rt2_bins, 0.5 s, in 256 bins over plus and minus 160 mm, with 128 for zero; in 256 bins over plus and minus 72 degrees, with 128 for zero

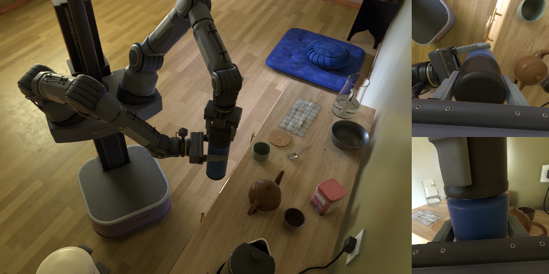R 538 301 182, 47 88 0, 88 -47 0, 72. L 530 284 258, -1 0 -100, 71 70 0, 72. Camera 1129 -126 1062, -57 34 -75, 46 89 5

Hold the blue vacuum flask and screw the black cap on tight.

0 127 128 128 128 128 137 112 128 128 128 128 128 23 111
